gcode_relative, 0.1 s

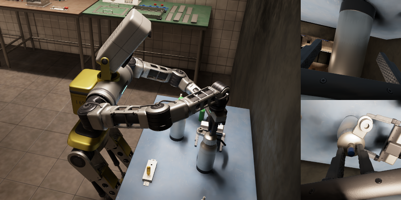R 530 -51 243, 0 0 -100, -42 91 0, 24. L 531 -3 100, -3 -91 -42, 100 -3 -1, 107. Base. Camera 477 -1030 1050, -19 80 -57, 97 25 3

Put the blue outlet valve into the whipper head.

T1 G91 G1 X-0.3 Y0.0 Z0.6
T2 G91 G1 X0.0 Y-11.8 Z-5.5
